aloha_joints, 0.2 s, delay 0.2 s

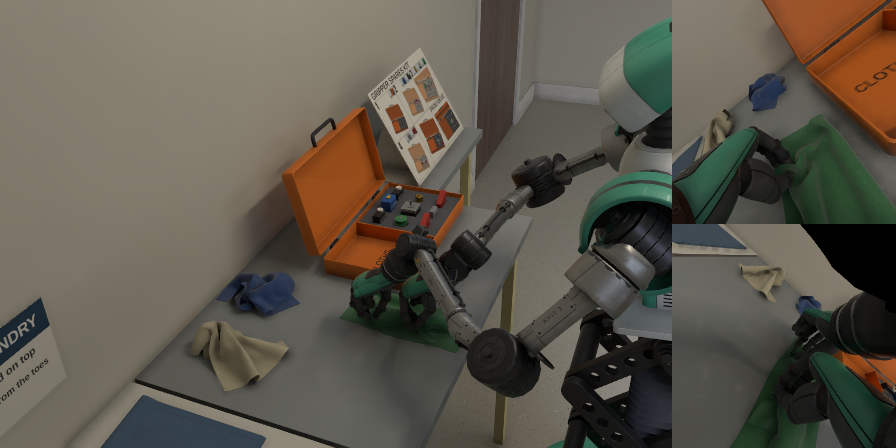R joints 63 5 -84 92 21 -88 82, 449 126 830, 0 0 -100, 100 4 0, 0, tips 17 49 120, 23 56 125, 2 50 122, -10 43 56, -22 42 51. L joints 44 32 -51 99 20 -77 53, 554 120 825, -1 -1 -100, -100 -7 1, 0, tips 16 -42 122, 23 -56 124, 6 -56 124, -10 -43 56, -22 -42 51. Torso joints 259. Base. Camera 12 1314 1838, 39 -76 -51, -90 -42 -6
[0.773, 0.557, -0.889, 1.727, 0.353, -1.347, 0.929, 0.00, 0.016, -0.042, 0.122, 0.023, -0.056, 0.124, 0.006, -0.056, 0.124, -0.010, -0.043, 0.056, -0.022, -0.042, 0.051, 1.100, 0.089, -1.462, 1.612, 0.361, -1.539, 1.425, 0.00, 0.017, 0.049, 0.120, 0.023, 0.056, 0.125, 0.002, 0.050, 0.122, -0.010, 0.043, 0.056, -0.022, 0.042, 0.051, 0.259, 0.000, 0.000, 0.000]

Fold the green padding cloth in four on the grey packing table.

[0.768, 0.561, -0.889, 1.724, 0.352, -1.337, 0.928, 0.00, 0.017, -0.048, 0.120, 0.023, -0.052, 0.123, 0.005, -0.053, 0.122, -0.010, -0.044, 0.056, -0.021, -0.042, 0.052, 1.111, 0.085, -1.481, 1.602, 0.369, -1.527, 1.442, 0.00, 0.020, 0.072, 0.106, 0.020, 0.038, 0.117, 0.005, 0.041, 0.116, -0.011, 0.042, 0.056, -0.021, 0.041, 0.051, 0.260, 0.000, 0.000, 0.000]
